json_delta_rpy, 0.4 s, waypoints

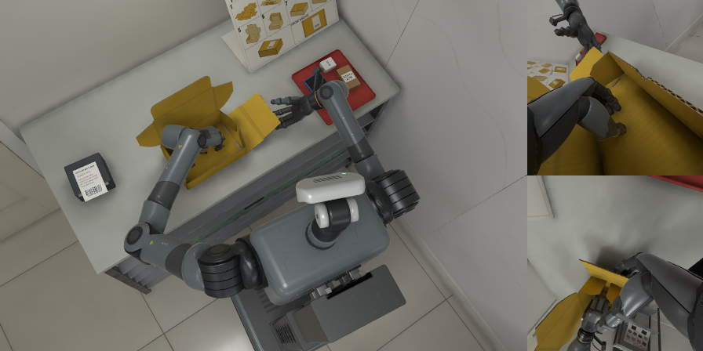R 550 -159 102, 26 96 3, 0 3 -100, 96, tips 17 -13 122, 29 106 123, 6 107 125, -18 106 121. L 543 75 20, 7 1 -100, -2 100 1, 26, tips 16 -23 124, 25 -63 124, 6 -66 124, -14 -67 121. Base. Camera -86 245 1572, 28 -18 -94, -44 -90 4

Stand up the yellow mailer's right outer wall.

{"right": {"position": {"x": 1.1, "y": -3.0, "z": -0.1}, "rotation": {"roll": 0.0, "pitch": 0.1, "yaw": 0.0}, "thumb": {"thumb_x": 0.1, "thumb_y": -0.1, "thumb_z": 0.0}, "index": {"index_x": 0.2, "index_y": -0.5, "index_z": 0.0}, "middle": {"middle_x": 0.0, "middle_y": 0.4, "middle_z": -0.1}, "ring": {"ring_x": 0.0, "ring_y": 0.0, "ring_z": -1.0}}, "left": {"position": {"x": 0.5, "y": -4.9, "z": -7.2}, "rotation": {"roll": -0.3, "pitch": 0.1, "yaw": -0.6}, "grip": 0.23, "thumb": {"thumb_x": 0.8, "thumb_y": -6.0, "thumb_z": -1.4}, "index": {"index_x": 0.0, "index_y": -2.9, "index_z": 0.8}, "middle": {"middle_x": 0.0, "middle_y": -0.1, "middle_z": 0.0}, "ring": {"ring_x": -0.4, "ring_y": 0.1, "ring_z": 0.0}}}
